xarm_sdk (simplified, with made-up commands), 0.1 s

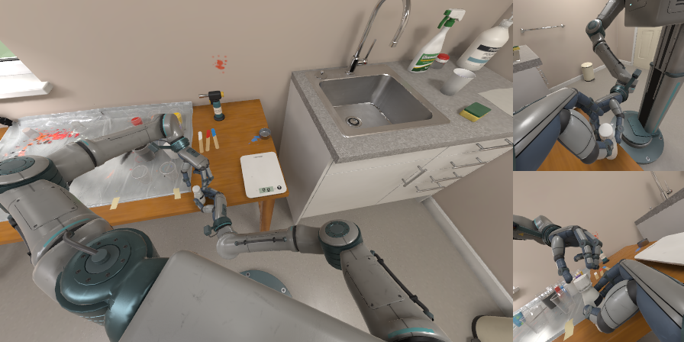R 337 343 815, 11 97 -22, 98 -7 20, 26, tips 20 24 122, 20 66 122, 2 63 127, -13 57 119, -27 60 108. L 346 349 875, -50 -8 -86, -18 98 1, 44, tips 15 -18 122, 24 -77 123, 7 -77 123, -8 -31 78, -18 -32 70. Camera 115 26 1455, 52 21 -83, 37 -93 0
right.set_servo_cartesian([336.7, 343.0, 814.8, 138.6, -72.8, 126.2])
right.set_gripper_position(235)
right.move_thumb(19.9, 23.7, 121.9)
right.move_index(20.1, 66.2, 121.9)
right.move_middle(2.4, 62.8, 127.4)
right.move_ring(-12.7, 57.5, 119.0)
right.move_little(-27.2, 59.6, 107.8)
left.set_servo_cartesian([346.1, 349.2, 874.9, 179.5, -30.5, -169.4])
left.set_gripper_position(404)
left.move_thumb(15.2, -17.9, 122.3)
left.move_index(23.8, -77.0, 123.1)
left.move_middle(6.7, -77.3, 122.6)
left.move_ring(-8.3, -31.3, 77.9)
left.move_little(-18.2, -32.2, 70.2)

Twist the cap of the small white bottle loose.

right.set_servo_cartesian([338.7, 343.0, 810.9, 138.3, -72.6, 126.3])
right.set_gripper_position(105)
right.move_thumb(15.9, 35.7, 118.9)
right.move_index(20.1, 63.2, 120.9)
right.move_middle(3.4, 51.8, 123.4)
right.move_ring(-11.7, 57.5, 119.0)
right.move_little(-27.3, 60.2, 107.9)
left.set_servo_cartesian([346.7, 349.7, 874.3, 179.5, -30.6, -169.4])
left.move_thumb(15.2, -18.0, 122.3)
left.move_index(23.5, -77.5, 123.1)
left.move_ring(-8.3, -31.2, 77.4)
left.move_little(-17.8, -32.4, 70.8)
